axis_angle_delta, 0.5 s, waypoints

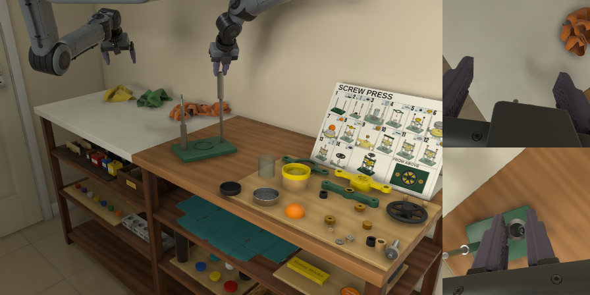R 536 -110 307, 48 28 -83, 50 -87 0, 23. L 607 324 320, 54 16 -83, 31 -95 2, 94. Base. Camera -896 -480 648, 89 23 -40, 24 -97 -2

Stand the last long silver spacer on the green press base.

right position: 0.0 0.0 -12.8; gripper: 0.0
left position: 0.0 0.0 0.0
base: 0.0 0.0 0.0
